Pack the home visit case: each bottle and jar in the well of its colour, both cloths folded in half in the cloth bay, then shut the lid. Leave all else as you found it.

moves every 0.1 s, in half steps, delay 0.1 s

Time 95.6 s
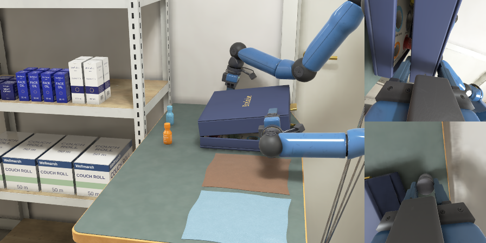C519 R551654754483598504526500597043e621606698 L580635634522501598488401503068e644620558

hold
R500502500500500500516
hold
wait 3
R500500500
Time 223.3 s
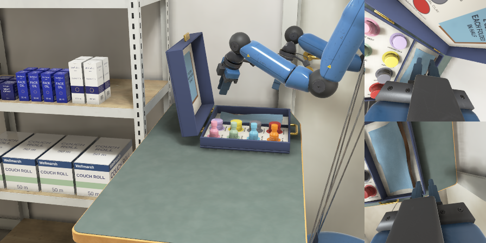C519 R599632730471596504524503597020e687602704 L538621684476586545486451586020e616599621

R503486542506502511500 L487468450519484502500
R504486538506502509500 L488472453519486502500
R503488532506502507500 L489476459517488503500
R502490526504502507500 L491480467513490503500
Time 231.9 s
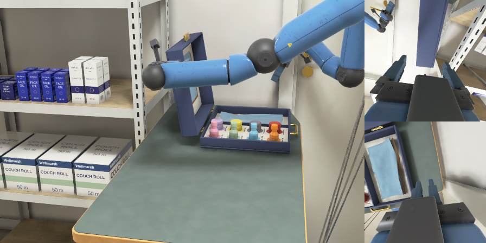C519 R600627743461591510526500597020e657604671 L494583637522504597403512522094e559565572

L495492503505498493500
L497496503503500495500
hold
L500498500
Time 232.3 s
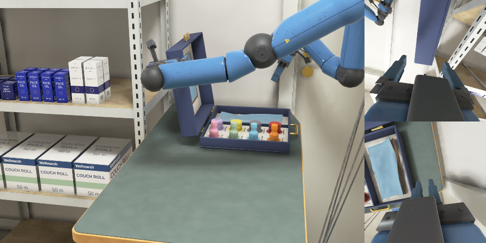C519 R600627743461591510526500597020e657605671 L492582638522500598404516522094e557562572

hold
hold
L503500505500500500497
L503500516
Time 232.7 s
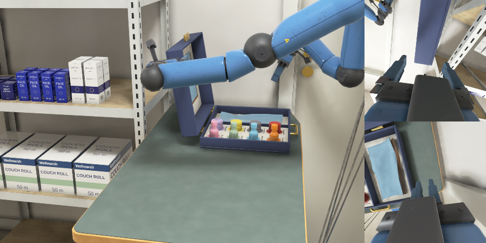C519 R600627743461591510526500597020e657604671 L492582638522500598404516522094e556561572

L505500525
L507500531500500500497
L507500533
L507498533500500500497
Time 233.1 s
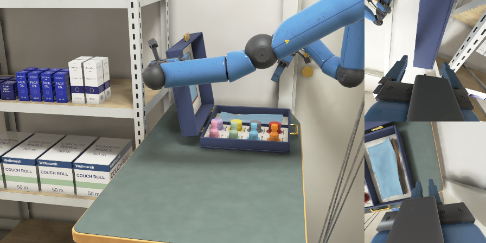C519 R600627743461591510526500597020e657604671 L494582644522500598404516522088e557562575

L508500535
L507500533500498500497
L505500525
L506500517500500500500
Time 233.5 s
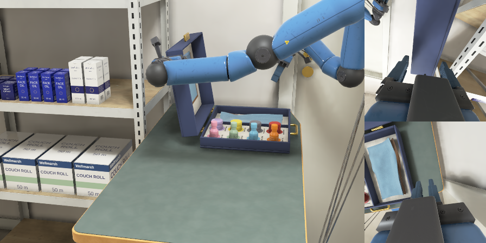C519 R600627743461591510526500597020e657604671 L495582652521500598404516521082e559564578

hold
hold
L500500500
L500500500500500500497
hold
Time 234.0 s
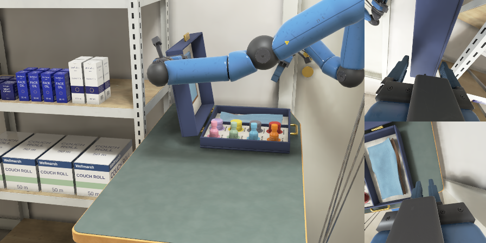C519 R600627743461591510526500597020e657604671 L496582653522500598404516521082e559564579

L502498500
L503496497500500502500
L507496494501500504497
L512494491501500506500
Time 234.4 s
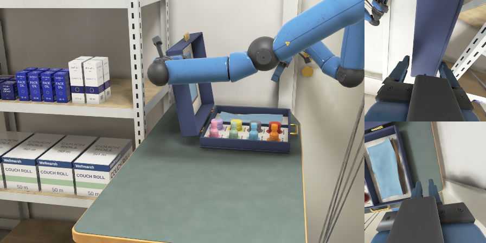C519 R600627743461591510526500597020e657604671 L496582653522500598404516521076e560565579

L519494492501500506497
L525494491502500510500
L530492489503500512497
L536492488503500514500
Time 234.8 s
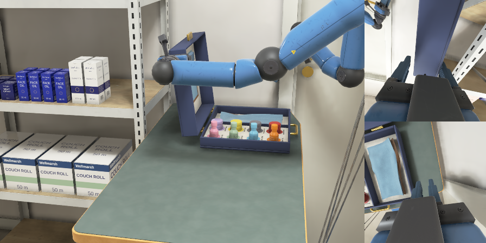C519 R600627743461591510526500597020e657604671 L501581651521501598403509521070e565572578

L543492489505502515500
L549492490506502517500
L551494489504500520500
L553498489505500522500
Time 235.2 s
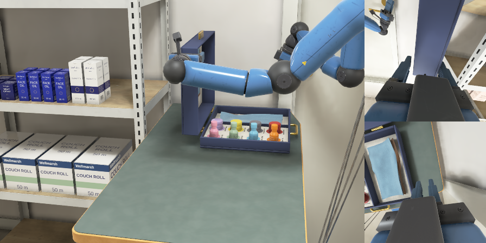C519 R600627743461591510526500597020e657604671 L510579649522500598402496522070e574582575

L555500488505502522497
L559502487505502522500
L559504487505500523500
L559506487505500523500
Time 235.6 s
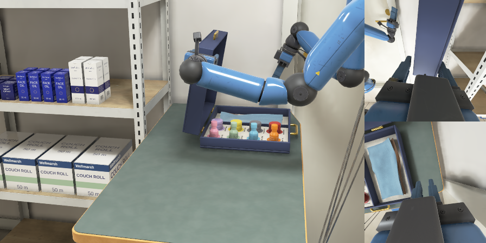C519 R600627743461591510526500597020e656604671 L522579646521500598405479521070e586590573

L559510487505502522500
L559512487505502523500
L557514488505500523500
L555518488505500522500
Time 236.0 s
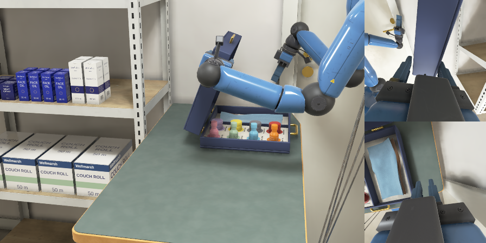C519 R600627743461591510526500597020e657604671 L535582643521501598410461520067e598597570

L555520488505502522500
L555524488505502523500
L553526491505502523500
L551528491505500523500
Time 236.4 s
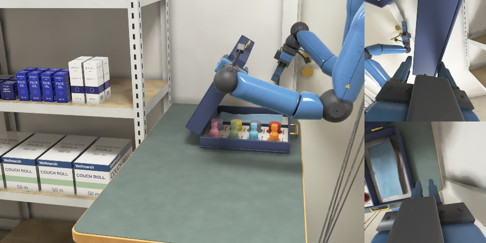C519 R600627743461591510526500597020e657604671 L547587640522501598419445518067e610601568

L551530489505500523500
L549532490505502522500
L547534490505502522500
L545536490505500523500
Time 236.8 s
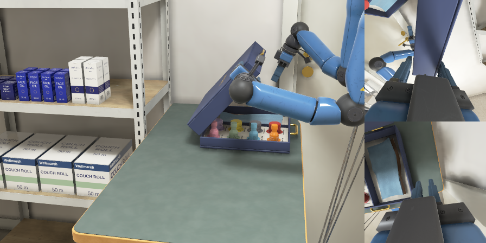C519 R600627743461591510526500597020e657604671 L558594638522500598430431516067e622604566

L543538491505500523500
L541540491505500522500
L541544491505500522500
L537546492505500523500
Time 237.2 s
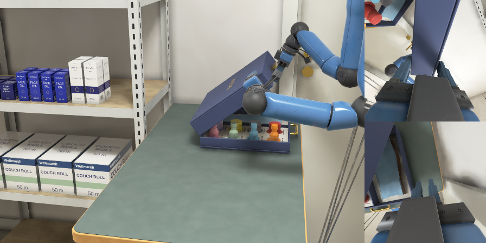C519 R600627743461591510526500597020e657604671 L568603635521500598443419513067e633605563

L536546494505502523500
L534548495505502522500
L531548493505500522500
L527548494505500522500
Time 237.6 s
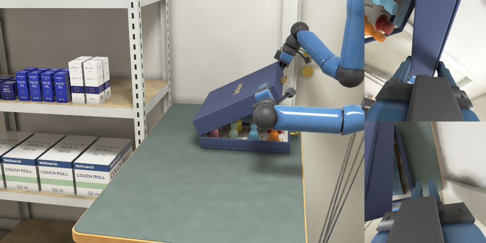C519 R600627743461591510526500597020e657604671 L576613634522500598458410509067e640604562

L525550495505500522500
L523548495505500522500
L520546496502500520500
L516542497502500518500
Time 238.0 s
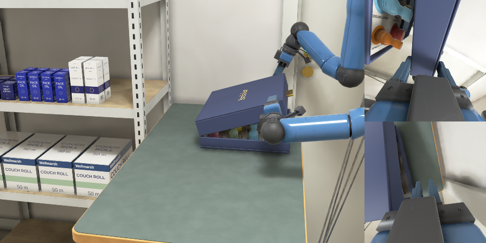C519 R600627743461591510526500597020e657604671 L581624633522500598474404505067e644604561

L514538497504500518500
L512536497503500516500
L510530498503500512500
L506524499500500510500
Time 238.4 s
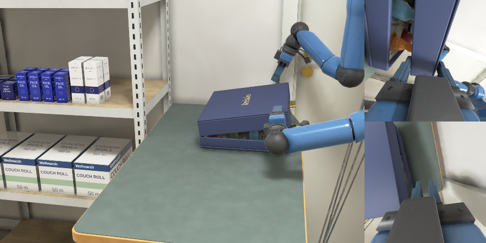C519 R600627743461591510526500597020e657604671 L584633632522500598486401503067e645604561

L504520499500500508500
L502512500
L502506500500500502500
hold
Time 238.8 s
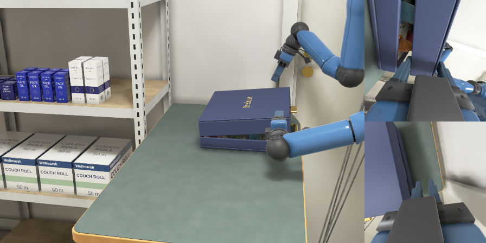C519 R600627743461591510526500597020e657604671 L585637632521500598491400502067e644604561

hold
L500500500
hold
L500500498
L499500496500500502500
L501502494
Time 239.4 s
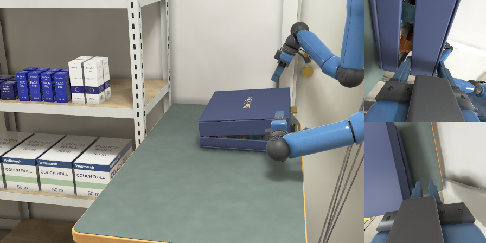C519 R600627743461591510526500597020e657604671 L585637632522500598491400502067e644604561

L500504492500500502500
L500506490501500504500
L500508490
L500510492501500504500
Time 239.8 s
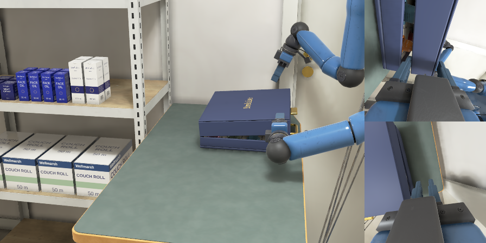C519 R600627743461591510526500597020e657604671 L585638630522500598494400502067e644604562

L501506494
L498504492500500502500
L498502492
L501502494
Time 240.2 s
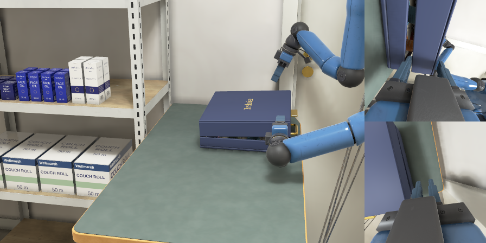C519 R600627743461591510526500597020e657604671 L585640628522500598496400501067e643604562

L501500494
L498500492
L498498492
L498498492
